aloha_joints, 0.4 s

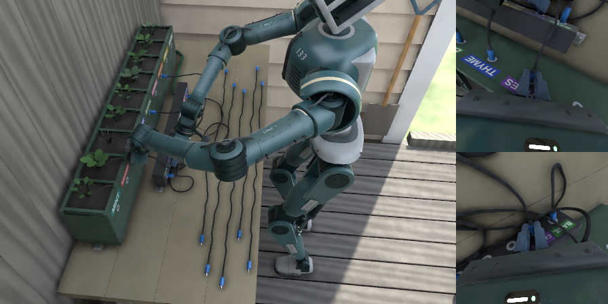R joints 75 -5 -107 61 -107 40 -100, 520 164 853, 29 43 -86, -2 90 44, 11. L joints 89 43 -106 73 -71 48 -154, 614 224 952, 30 -38 -87, -1 91 -40, 11. Torso joints 449. Base. Camera 213 1028 1961, 8 -64 -76, -99 -12 -1
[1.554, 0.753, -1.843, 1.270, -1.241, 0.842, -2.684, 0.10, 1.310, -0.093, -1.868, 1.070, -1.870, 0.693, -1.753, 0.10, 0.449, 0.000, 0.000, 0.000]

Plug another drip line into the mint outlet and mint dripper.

[1.560, 0.756, -1.849, 1.281, -1.251, 0.844, -2.671, 0.25, 1.312, -0.087, -1.870, 1.081, -1.875, 0.694, -1.746, 0.26, 0.449, 0.000, 0.000, 0.000]
